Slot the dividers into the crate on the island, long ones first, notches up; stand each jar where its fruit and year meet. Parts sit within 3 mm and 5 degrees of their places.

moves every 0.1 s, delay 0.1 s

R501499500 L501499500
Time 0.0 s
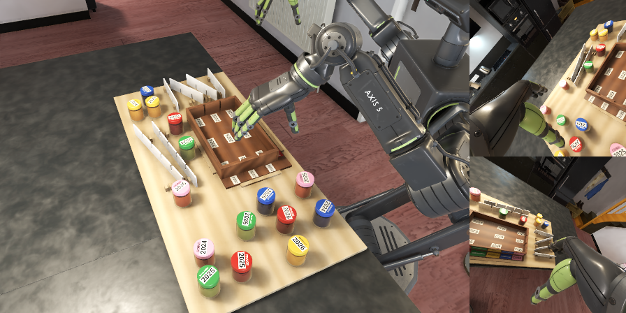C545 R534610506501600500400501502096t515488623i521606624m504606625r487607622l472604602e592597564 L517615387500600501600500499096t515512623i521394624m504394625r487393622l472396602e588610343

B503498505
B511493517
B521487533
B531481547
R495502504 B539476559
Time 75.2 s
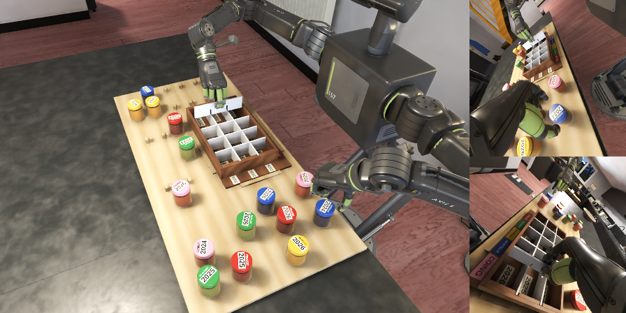C545 R488667479502600491536491407000t515539624i524553626m507554625r490543556l478542551e512621568 L557662379500600500563500423039t515490624i515416625m506456574r490460566l479461560e640634343

R499507500501500498500
R500508500 L500503501
R500508500 L501507501501501500500
R501507501500500500500 L501510501
R501506501 L501511501
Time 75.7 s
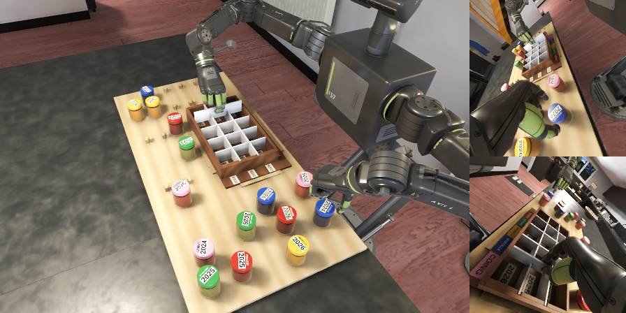C545 R487671478504600492536492407000t515539624i524553626m507554625r490543556l478542551e511623567 L557664379500600501563501422039t515490624i515416625m506456574r490460566l479461560e640634343

R501508501 L501512501
R501510500 L501511500t500494500i500505500
R501509500 L501509500
R501507501e500500500 L501508501i500505500
R501505501e500499500 L501505501t500496500i500505500
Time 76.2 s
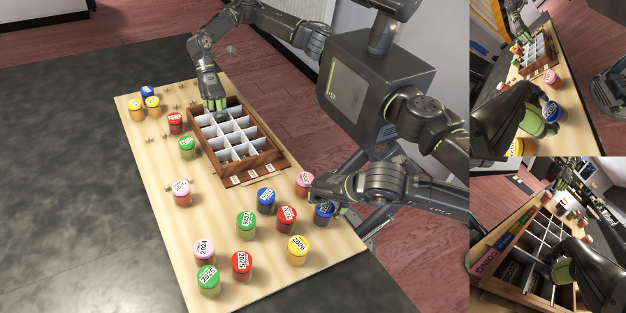C545 R488677478504600493536492407000t515539624i524553626m507554625r490543556l478542551e511624567 L557671379500600501563501422031t515485624i515421625m506456574r490460566l479461560e642634344

R500503500e500499500 Lt500497500i500505500
Lt500497500i500505500
Lt500496500i500499500
L500499500t500496500i500499500
Li500505499l500500499
Rt502508497i499495498m499497498 Lt501493499i501511499m500500498r500500498l500500498
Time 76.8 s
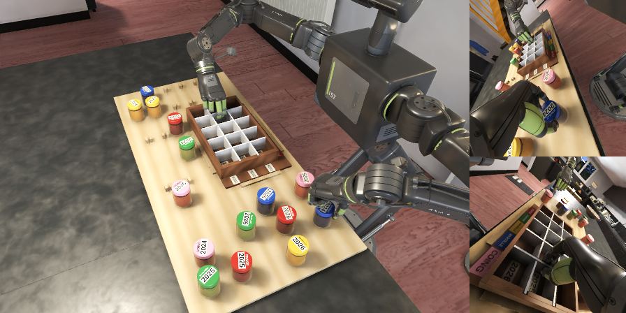C545 R488677478504600492536491407000t515539624i524553626m507554625r490543556l478542551e511624567 L557671379500600501563501422027t515481625i515423626m506456574r490460566l479461560e642634344

R501500501t501503499i500498499m500499499 Lt501487497i502516497m500500497r500500497l501500497
Rt500499500i500501500m500501500 L500497501t501484496i502518496m500500497
R500499501t500497500i500503500m500503500 L500492501t501482496i502518496m500500497r500500497l501499497
R500497501t500495500i500505500m500505500 L501485501m500500497r500500497
R501492501t500494500i500508500m500505500r500498504l500499501 L501474501m500500497l500500498
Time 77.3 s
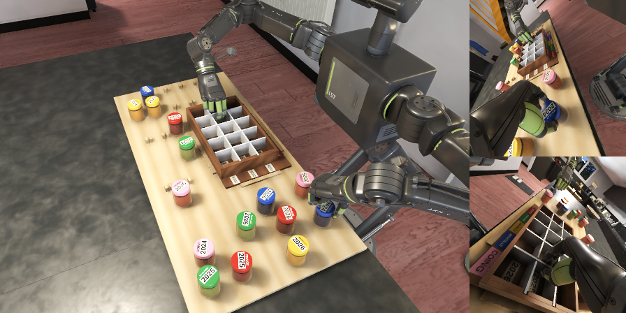C545 R488677478504600493536492407003t515537624i524554626m506556625r490543556l478542551e511624567 L557670379500600501563501422025t515481624i515426625m506456571r490460563l479461557e642634343

R501485501t500497500i500505500l501498505 L500463501m500500497r500500497l500500498
R501475501r500498507l500499504 L499457502
R500467501r500500504l500499503 L497457505m500500497r500499497l500499498
R493466504500504500500r500500504l500500502 L487466516500499500500e472490495
R484471508501508500500t500494500i499506500m500507500 L475478528m500500497r500499498l500499498
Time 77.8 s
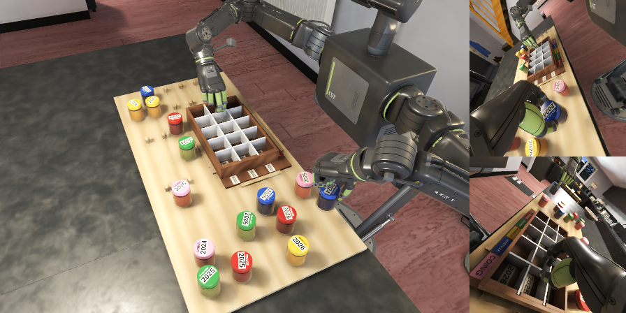C545 R487668478504600492536491407013t515533624i524561625m506561625r490541562l478540556e511622567 L556652380500600501563501422025t515481624i515426625m506456566r490460559l479460553e636633342

R471483514501513499500t500482501i499518500m500519501r500500502l500500502 L467489537500499500500
R462496518502517499500t500478500i500522500m500522500r500500502e502496501 L464496540500498500500
R458501519502519500500t500483500m500516500l500500502 L464499540m500499499r499499499l500499499
R459501518502519501500r500499501 L465499540500499501500
R460501518502519500500i500502500r500499501l501500501 L465499540500499501500
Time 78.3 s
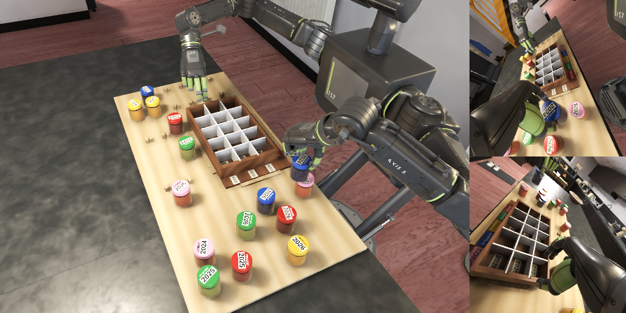C545 R471661485503600494512494401054t515513624i524582626m507582625r490541565l478540558e513619568 L539647398501600501564500423025t515481624i515426625m506456563r490459557l478459551e611628340

R459501519502519500500 L465498540e450489513
R459502518502518501500l501499501 L465498539500499501500e452487517
R460502518502518501500 L465498539500498501500e454488520
R460501518502519500500 L465499539
R460501517501519500500 L466499539500499501500
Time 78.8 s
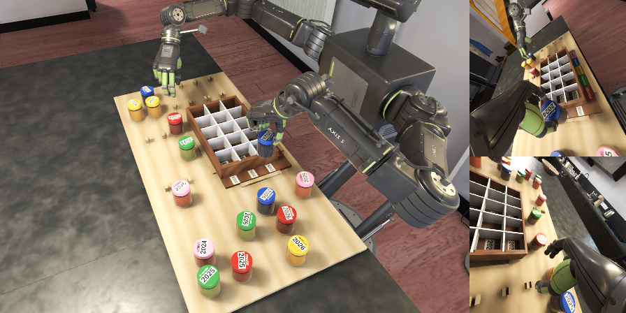C545 R449662496502600497477498403059t515510624i524584626m507584625r490540566l479539560e511618565 L520647419501600501566500425025t515481624i515426625m506455563r490458556l478458551e584622348

R461501516501518501500e491496485 L466499538500499501500
R464501515502517501500 L465498538500498501500
R471499512502514501500 L465498538
R478500510501511500500 L465498539e466492538
R486499507501507500500 L466499538500499501500
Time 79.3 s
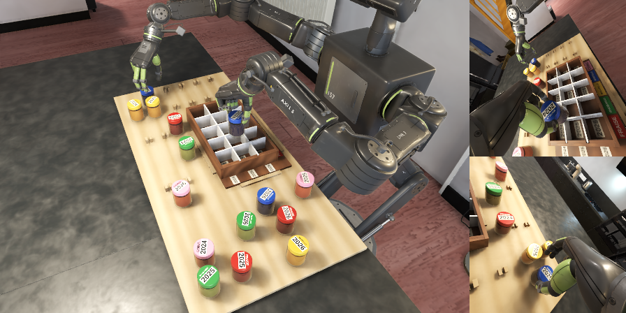C545 R428663504501600499448500415059t515510624i524584626m507584625r490540566l479539560e506617557 L500647440501600500568500426025t515481624i515426625m506455563r490458556l478458551e562618365

R492499503501504501500 L466498538
R497498501501502501500 L468498536501498501500
L471499532
L477503525500499501500
L483507518
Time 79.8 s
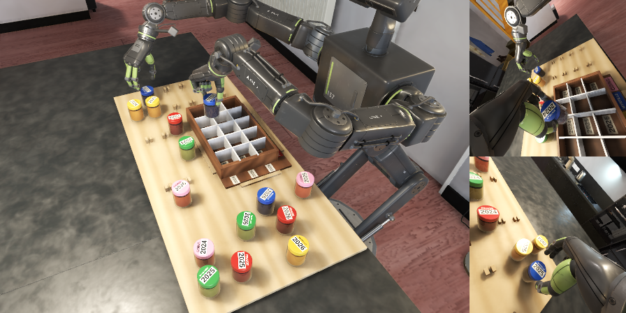C545 R423664507501600501441501419059t515510624i524584626m507584625r490540566l479539560e504617554 L481647462501600500569500428025t515481624i515426625m506455563r490458556l478458551e546617390

L491509509
L498507502e498502504
L501503498
hold
hold
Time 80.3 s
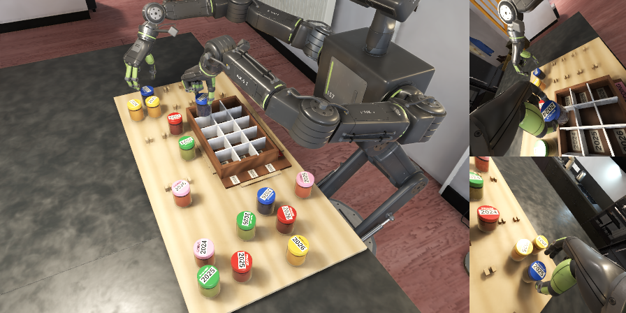C545 R423663507501600501441501419059t515510624i524584626m507584625r490540566l479539560e505617554 L477651466500600500569500428025t515481624i515426625m506455563r490458556l478458551e544618393

R502499500 L502498500
hold
hold
R503498498 L503498499
L503497499
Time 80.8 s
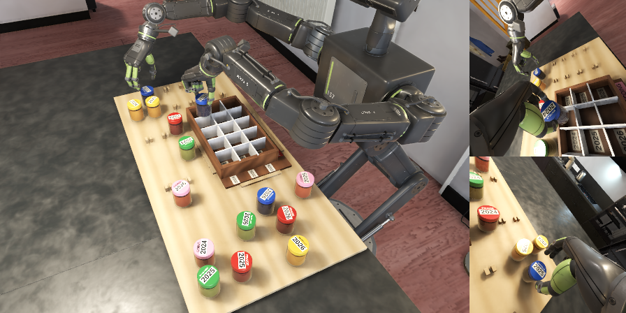C545 R423664507501600501441501419059t515510624i524584626m507584625r490540566l479539560e505617555 L477651466500600500569500428025t515481624i515426625m506455563r490458556l478458551e544618393

L503497499
R502498499
hold
hold
Ri500501500
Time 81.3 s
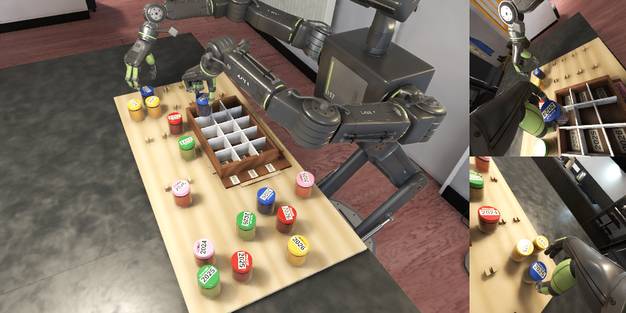C545 R423663506501600501441501419059t515510624i524584626m507584625r490540566l479539560e505617555 L477651466500600500569500428025t515481624i515426625m506455563r490458556l478458551e544617393

Rt500496501i498506501m499489496
Rt500488501i495514501m498471482
Rt500482499i494516499m499464464
Rt500483498i494515497m501474459 Lt503482496r500499499
Ri496509497m501488472
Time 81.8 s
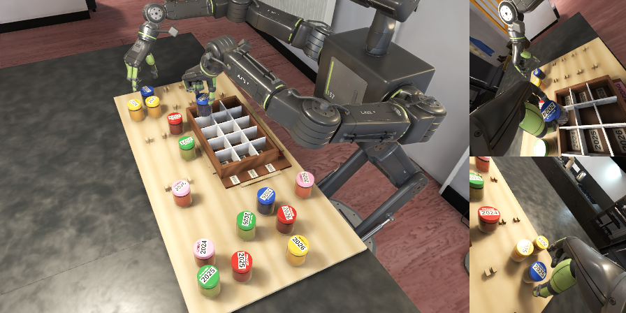C545 R423663506501600501441501419064t515496625i519599626m505550598r490540566l479539560e505617555 L477651466500600500569500428025t515481624i515426625m506455563r490458556l478458551e544617393

hold
Rm500498493
Rm500500495
R502499499t500510501i499490501 Lt500482497
Rt500511501i499488501
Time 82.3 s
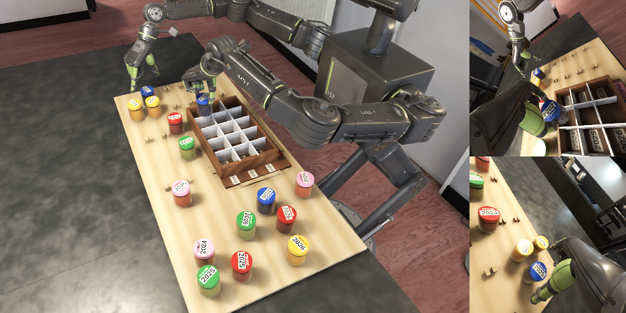C545 R423663506501600501441501419068t515490624i515602625m506544575r490540566l479539560e505617555 L477651466500600500569500428025t516481624i515426625m506455563r490457556l478458551e544617393

R502500500t500514501i500487501 L502500500
R502500500t500512500i500489500 L502505500
Rt500503500i500498500 L502509500
R502500499t500508500i500493500m500500498r500500498l500500499 L502510499
Rt500502500i500500499m501500500r499500500 L502509499
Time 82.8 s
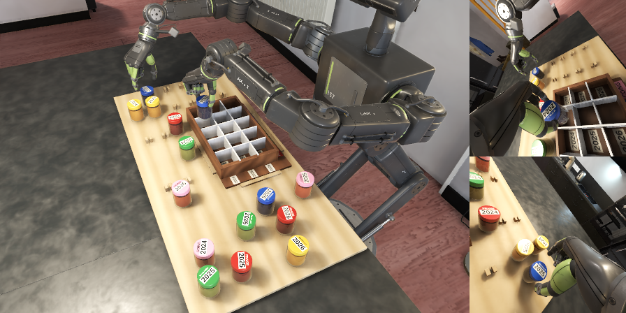C545 R424664506501600501441501419046t515505624i515587626m506544574r490540566l479539560e505617555 L478655466500600500569500428025t516481625i515426625m506455563r490457556l478458551e544619392

R502500499t500509500i500493500m500500499r500500499 L502509499
Rt500502500i500499500m500500501r500500501 L502509499
R502500500t500505500i500493500m500499500r500501500 L501510499
Rt500499500i500501500m500500501r500500501l500500501 L501510499
L502509500
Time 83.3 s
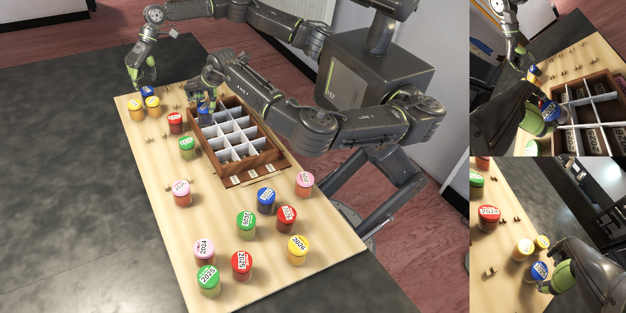C545 R424665506501600501441501419036t515512625i515581625m506543574r490540566l479539559e505618555 L478660466500600500569500428025t515481625i515426625m506455563r490457556l478458551e544622391

R501501500 L502508500
R502504500 L502509499
R502508501 L501510499
R502513501 L501509499
R501515501t500504500i500495500 L502508500e500503500
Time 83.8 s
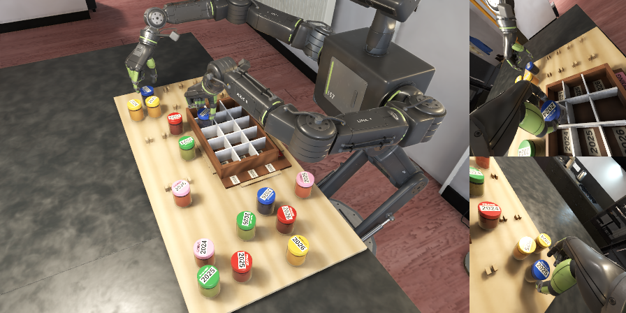C545 R424669507501600501441501419039t515510625i515583625m506544575r490540566l479539560e505619556 L477667466500600500569500428025t515481625i515426625m506455563r490457556l478458551e544626391

R501512500 L502508500e500502500
R502506499t500504500i500495500 L501506499t500490498i501510498
R502502499t500504500i500495500 L501503499t500499500i500501500
R502500500i500495500 Lt500502500i500498500
Rt500504500i500495500 Lt500504500i500496500
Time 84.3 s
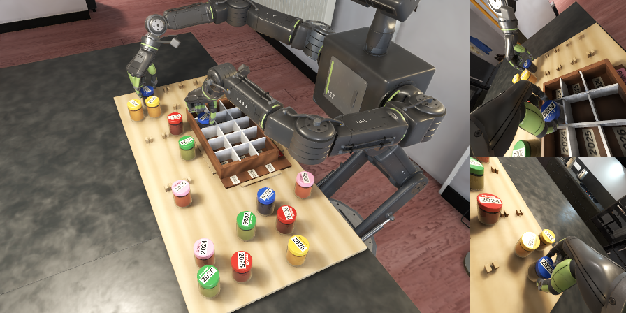C545 R423673507501600501441501419029t515516625i515576626m506544575r490540566l479539560e504621556 L477670466500600500569500428027t515482625i515424625m506455563r490457556l478458551e544627390

Rt500504500i500495500 Lt500507500i500494500m500501502r500501502l500501501
Rt500504500i500499500 Li500494500m500501506r500501504l500502504
Rt500505499i500494499m500500499r500500499l500500499 Lt500503500i500497500m500502507r500502507l501503504
R502496499t500512498i501488498m500500497r500500497l501500497 L502496499m500501507l501501505
R502490499t501517497i502482496 L502491499m500500505r500500503
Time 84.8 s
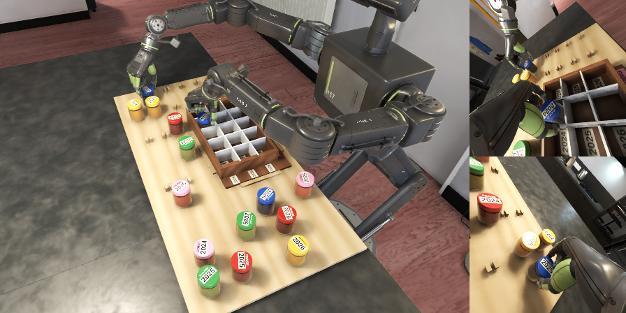C545 R424673507501600501441501419026t515518624i515574626m506544573r490540565l479539559e504621556 L477669466500600500569500428035t515488625i515418625m506457570r490460562l479461555e544627390

R502479499t501517497m500500497r500500497l501501497 L503482498m500499504r500500502l500500503
R502466499t501519496i502481495m500500497r500500497l501501497e500485493 L505473494500499500500r500500502
R503456499i502482496m500500497r500500497 L511472484500497500500t500502500i500498500r500500502l500500502
R506452498m500500497r500500497l500500498 L519482469500495500500r500500502
R515458492500499500500m500500497r500500497l500500498 L525493458501493500500e522495460
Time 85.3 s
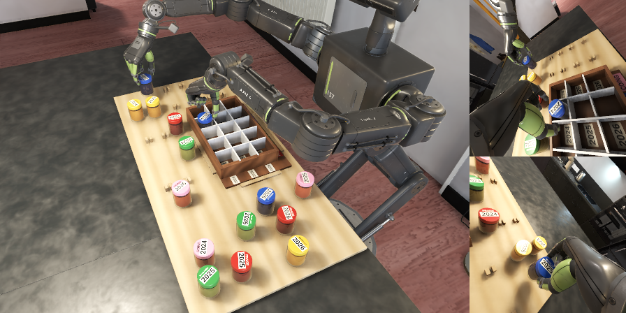C545 R424659507501600500441501419025t515518624i515573625m506544569r490540561l479540555e505616555 L480659462500600500571500430037t515489625i515417625m506456574r490459565l478461559e545622388

R529471484500497500500 L528499453501493500500l501500501e527497457
R542484479500495500500m500500497r500501497l500501498 L528501453500493500500e529499460
R549493477500495500500 L528501454500492499500e531500463
R550497476500495500500m500500497 L528502455500492499500
R550498474500494500500 L528502454500493499500
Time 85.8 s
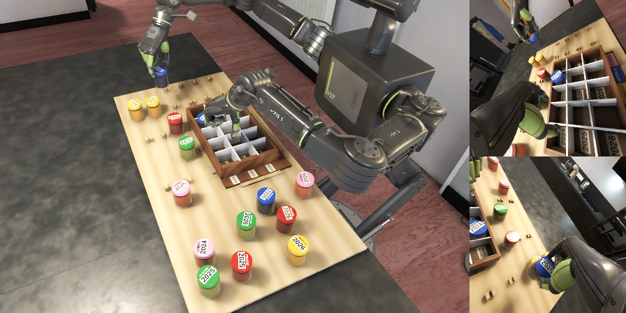C545 R442648497501600501447501415025t515519624i515573625m506544565r490541557l479541552e511610562 L494659437500600501581501441038t515490625i515416625m506456574r490459566l479461560e561621365

R550498473500494499500m500501498r499501499l500501499e510496511 L528502452500493500500
R550498473500495499500e509494508 L528501453499493500500
R550499474500495500500e507495506 L528501453499492499500
R551499475500494500500t502518497r500502499e505496504 L528501453500492499500
R549498475499494500500e503494500 L527501455500493500500
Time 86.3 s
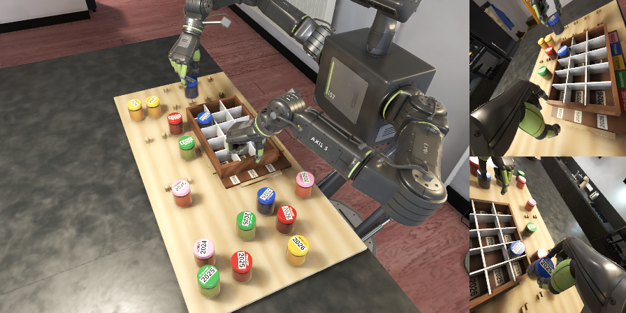C545 R471648482500600501457501410026t515519624i515573625m506545563r490542556l478542551e517607568 L510661409500600501589500454038t515490625i515416625m506456574r490459566l479461560e587624346

R547498476500495499500e502492497 L525502458500494500500
R541501479500496499500e500493495 L522501463500494499500
R532505483500496499500e499495496 L518501469500495499500
R521507489 L513500478500496500500
R511509495 L509500486
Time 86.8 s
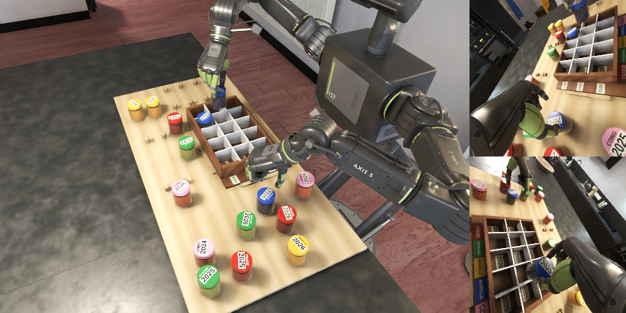C545 R490650472501600501463501407026t515518625i515573625m506545563r490543556l478542551e518604567 L520662391500600502593501463038t515490625i515416625m506456574r490459566l479461560e606627341

R504507500500499500500 L506499493499499500500
hold
R500499501499500500500 L501499500
hold
hold
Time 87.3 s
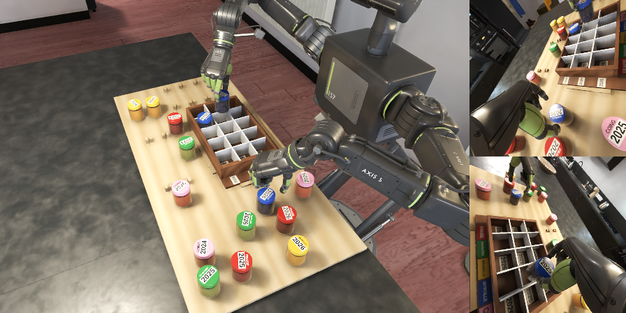C545 R491653471501600500464501407026t515518625i515573625m506545563r490543556l478542551e517605567 L522662389500600501593500464038t515490625i515416625m506456574r490459566l479461560e608628340

hold
hold
R500499502 L500499501
hold
hold
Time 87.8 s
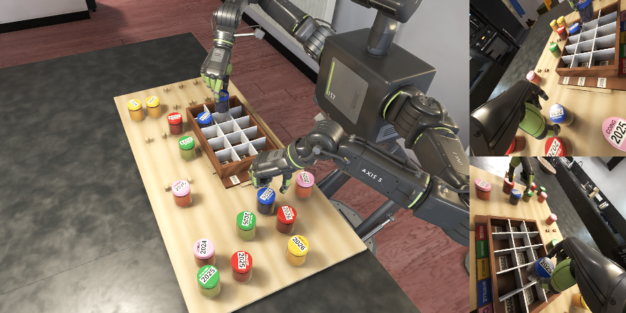C545 R490653472501600500464501407026t515518625i515573625m506545563r490543556l478542551e517605567 L521662389500600501593500464038t515490625i515416625m506456574r490459566l479461560e608628341

L501499501
hold
R501499500 L501500501
R501505500 L501503501
R501512500501500500500 L501507501
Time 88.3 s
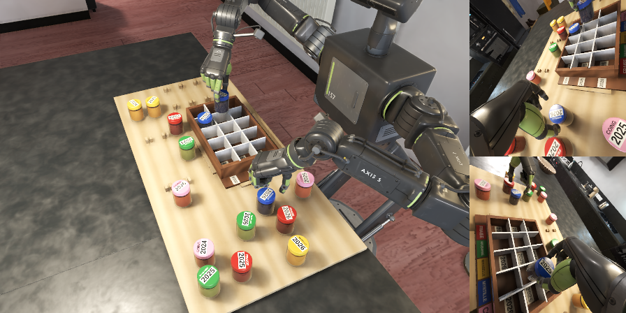C545 R490653471501600500464501407026t515518625i515573625m506545563r490543556l478542551e517605567 L521662389500600501593500464038t515490625i515416625m506456574r490459566l479461560e608628341

R501520501 L502510500
R501525501 L502511500
R501527501e497506500 L501511500
R501526500e497504499 L501511501t500496500i500505500
R501520500 L501510501t500495500
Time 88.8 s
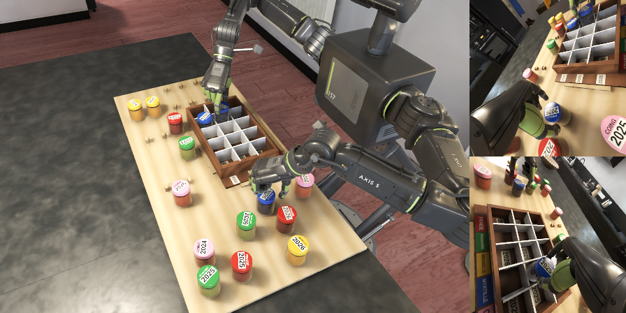C545 R490666472501600501464502407026t515518625i515573625m506545563r490543556l478542551e516609567 L521668389500600501593500464038t515490625i515417625m506456574r490459566l479461560e608630340

R501513500t500515497i502485497 L501508500500500500500i500505500
R501506500t500506499i501494499 L501505500t500496500i500505500
R501502501t500499500i500501500 Lt500497500i500505500
Rt501497500i500503500 L501500500t500496500i500505500
Rt501496500i500505500 Lt500496500i500499500
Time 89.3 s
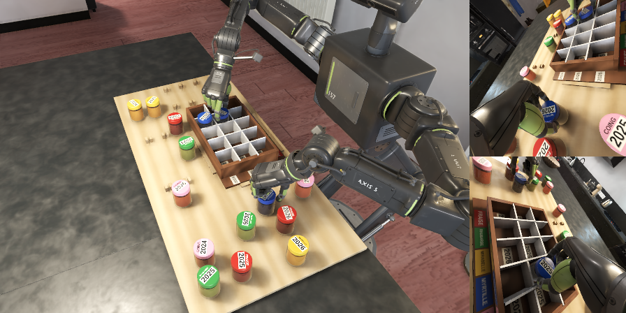C545 R490671472501600501464501407028t515517625i515574625m506545563r490543556l478542551e515610567 L521672389500600501593500464028t515484625i515424625m506456574r490459566l479461560e609631340

Rt500494500i500508500m500499505r500499502l500499501 Lt499500500
Rt500496500i500506500m500498507r500498506l501498505 Lt500495499i501506499l500500499
Rt500498500i500503500m500498508r500498504l500499504 Lt500488498i501514498m500500497r500500497l500500497
Rm500500506r500497504l500499503 Lt501483497i502519497
R502494500t500501500m500501505r500498504l501498503 L501498501m500500497r500500497
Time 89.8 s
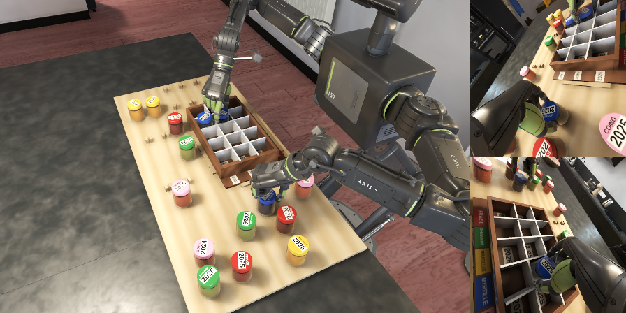C545 R490671472501600501464502407036t515511625i515582625m506543570r490541560l478540555e515610567 L521672389500600501593500464025t515481624i515426625m506456572r490459564l479461558e609631340

R501487501 L501497501t501482496i502517496m500500497r500500497l501499498
R498477502l501499502 L501492501m500500497l501499498
R493471503t500498500i500502500r500501502l500500501 L501485501m500500497r500500497l501499498
R478477507 L501472501m500500497r500500497l500500498e498488501
R463489512l500501501 L500461501e495484502
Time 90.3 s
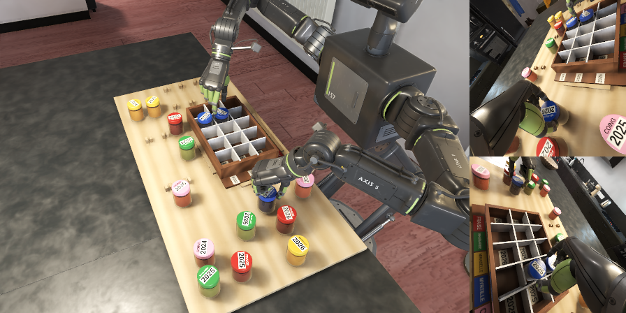C545 R488661472501600501464501407037t515512625i515583625m506544574r490540565l479538558e516609567 L522668389500600501593500464025t515481624i516426625m506456568r490459560l479460555e609630340

R454498516 L499455504m500500497r500499497l500500498e491483503
R451501517r500500501l500501501 L498456510e488481504
R451502516 L496467526e479482506
R451502516500500501500 L493481542m500499498r499499499l500499499e468483510
R451502516 L490492552e462484513
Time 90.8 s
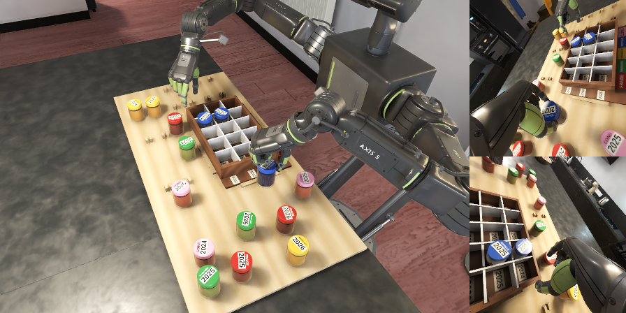C545 R460661481502600501464502407039t515510624i515584625m506544574r490540566l478539559e511612563 L520648399500600501593500464025t515481624i516426625m506456564r490459557l479459552e599619343

R452502516 L489497555
R455502515 L490498556r500499499l500499499
R458501513 L491499556
R465501511 L491499556e459484528
R474500509 L490498555e460484532
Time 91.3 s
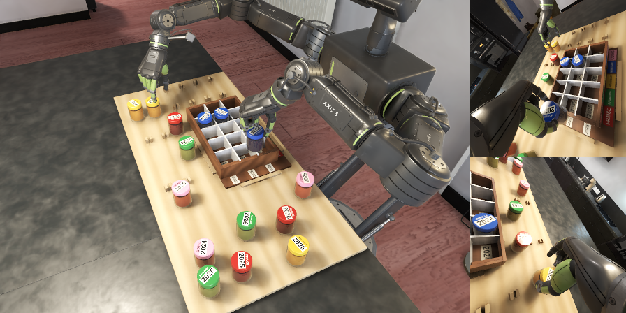C545 R438663488501600501464501407039t515510624i515584625m506544574r490540566l478539559e505615555 L514648426501600500593499464025t515481624i516426625m506455563r490457556l478458551e581613352

R483499506 L490498554e462484536
R490499503 L491498555
R496499501 L491498554
L491499554
L491498552
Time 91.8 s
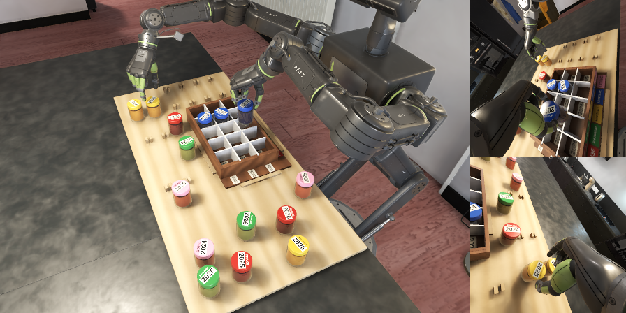C545 R430663491501600501464501407039t515510624i515584625m506544574r490540566l478539559e502617549 L508648459501600500593499464025t515481624i516426625m506455563r490457556l478458551e557604377

L492499548e478493544
L493502539e484495536
L496506529
L498508516
L500508506
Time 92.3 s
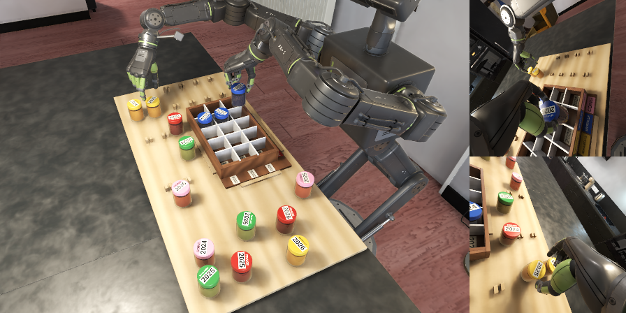C545 R430663491501600501464501407039t515510624i515584625m506544574r490540566l478539559e502617549 L504650478501600500593499464025t515481624i516426625m506455563r490457556l478458551e549603394

L501505500
Lt502482496
hold
hold
hold
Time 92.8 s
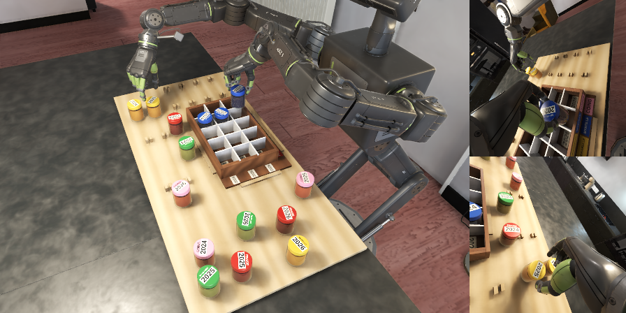C545 R430663491501600501464501407039t515510624i515584625m506544574r490540566l478539559e502617549 L504652478501600500593499464025t515481624i515426625m506455563r490457556l478458551e549604394

hold
R502498499 L502498498
hold
hold
hold
R502502499 L502504499
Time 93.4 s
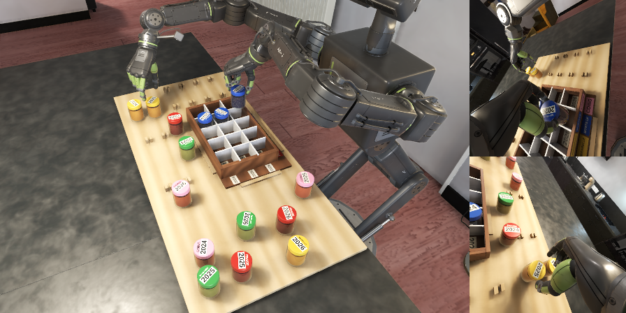C545 R430663491501600501464501407039t515510624i515584625m506544574r490540566l478539559e502617549 L504652478501600500593499464025t515481624i515426625m506455563r490457556l478458551e549603394

R503506499 L502512499
R503510500 L502521499
R502511500e499503500 L502526500
R502512499e499503499 L502527500
R502510499t500505500i500495500 L502525500
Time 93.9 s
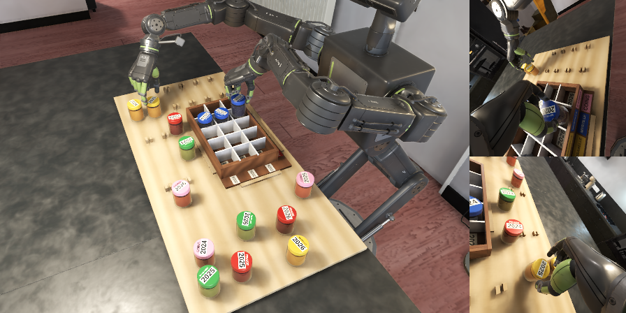C545 R431669491501600501464501407039t515510624i515584625m506544574r490540566l478539559e502619550 L504663478501600500593499464025t516481624i515426625m506455563r490457556l478458551e547609393

R502509499 L502519499
R502507499i500495500 L502512500t501487498i501513498e498504501
R502504499t500504500i500495500 L501505500t500496499i500505499
R502501500i500495500 L501501499t500501500i500499500
Rt500504500i500495500 Lt500503500i500497500
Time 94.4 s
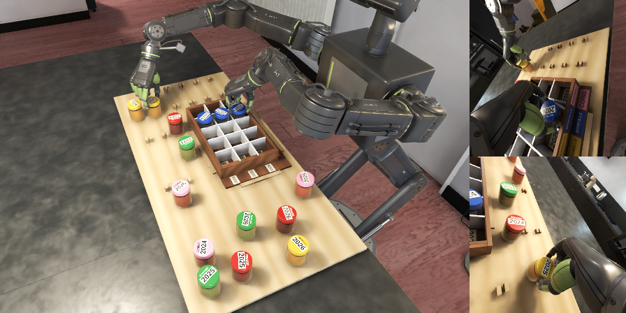C545 R431673491501600501464501407030t515515625i515577625m506544574r490540566l478539559e502620550 L504670478501600500593499464026t515482624i515426625m506455563r490457556l478458551e546612394

Rt500499500i500499500 Lt500504500i500495500
Rt500506499i501493499m500500499r500500499 Lt500506500i500494500m500501505r500500503l501502502
Rt501513498i502486498m500500497r500500497l501500497 Lt500504500m500502507r500501504l500501503
Rt501517497i502482496 Li500498500m500502508r500502507l500501504
Rm500500497r500500497 L502498500m500500506r500501504l500501503
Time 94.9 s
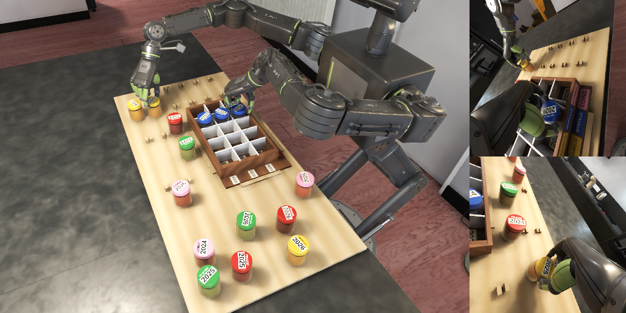C545 R431673491501600501464501407027t515517624i516574625m506544572r490540564l479539557e502620550 L504670477501600500593499464035t515488624i515419625m506457570r490459560l478459554e546612393

Rt501519496i501483496m500500497r500500497l501500498 L502492500m500499504r500500504l501503504
R501496499m500500497r500500497l500500498 L502485499r500500502l501502503
R501491499m500500497r500500497l500500498 L503475494r500500502l501500504
R502484499t502518497m500500497r500500497l500500498 L505470486t500502500i500498500m500500501r500500502l500500502
R503472499 L509478470l500500501
